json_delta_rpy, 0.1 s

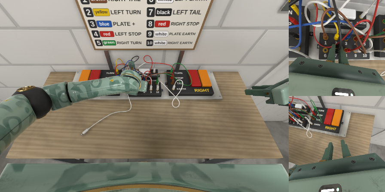R 385 -402 210, 56 24 -79, 41 -91 1, 26. L 513 35 61, 53 -9 -84, -18 -98 0, 11. Base. Head 0 57. Camera 107 -1 605, 54 0 -84, 0 -100 0

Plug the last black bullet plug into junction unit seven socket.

{"left": {"position": {"x": 0.0, "y": 0.1, "z": 1.0}, "grip": 0.00}}
